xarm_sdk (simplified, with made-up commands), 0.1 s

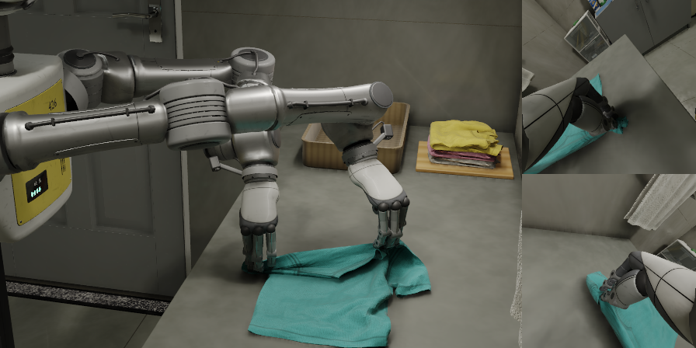R 761 65 74, 6 2 -100, 63 -78 2, 0, tips 17 44 134, 27 55 136, 4 54 136, -11 52 131. L 526 14 23, 7 2 -100, -20 98 0, 0, tips 17 -40 135, 26 -54 136, 10 -55 138, -11 -52 131. Base. Camera 810 -1219 726, -20 90 -38, 98 22 0
right.set_servo_cartesian([761.0, 64.8, 74.0, 178.7, -3.6, 39.2])
right.set_gripper_position(0)
right.move_thumb(17.4, 43.6, 134.4)
right.move_index(26.6, 55.4, 136.1)
right.move_middle(4.3, 53.6, 135.6)
right.move_ring(-11.0, 51.7, 131.4)
left.set_servo_cartesian([525.5, 14.3, 23.0, 179.9, 4.0, -168.4])
left.set_gripper_position(0)
left.move_thumb(16.8, -40.3, 135.1)
left.move_index(25.9, -53.6, 135.6)
left.move_middle(9.5, -55.4, 137.6)
left.move_ring(-11.4, -51.6, 131.2)
base.move(0.0, 0.0, 0.0)

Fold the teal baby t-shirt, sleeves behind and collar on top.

right.set_servo_cartesian([761.1, 76.6, 62.5, 179.6, -4.1, 41.7])
right.move_thumb(21.7, 76.5, 118.2)
right.move_index(19.6, 33.9, 126.2)
right.move_middle(5.2, 43.5, 130.2)
left.set_servo_cartesian([525.1, 20.8, 18.2, 180.0, 4.0, -167.6])
left.move_thumb(21.7, -75.9, 118.9)
left.move_index(19.6, -34.5, 125.8)
left.move_middle(5.7, -41.1, 129.9)
left.move_ring(-11.4, -51.2, 131.0)
base.move(0.0, 0.2, 0.0)
